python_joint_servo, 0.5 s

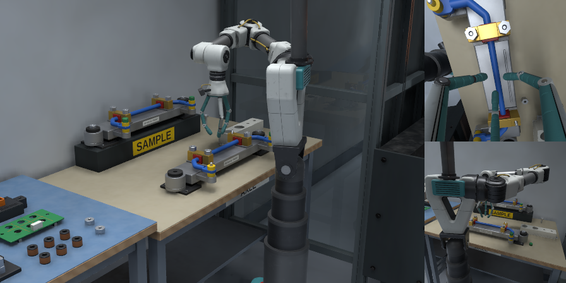R joints 109 52 -102 135 -82 83 -42, 310 -131 971, 0 2 -100, 55 -84 -2, 36, tips 0 -25 200, 21 12 199, -21 12 199. Torso joints 341. Base. Camera -359 1882 1648, 31 -90 -32, -95 -32 0
arm.servo_j([1.907, 0.912, -1.788, 2.350, -1.431, 1.445, -0.739])
arm.gripper.move(0.036)
arm.move_thumb(0.000, -0.025, 0.200)
arm.move_index(0.021, 0.012, 0.199)
arm.move_middle(-0.021, 0.012, 0.199)
torso.move(0.341)
base.move(0.000, 0.000, 0.000)

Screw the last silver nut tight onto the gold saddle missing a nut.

arm.servo_j([1.908, 1.313, -1.798, 2.262, -1.481, 1.571, -0.906])
arm.move_thumb(0.000, -0.024, 0.200)
arm.move_index(0.022, 0.012, 0.199)
arm.move_middle(-0.022, 0.012, 0.199)
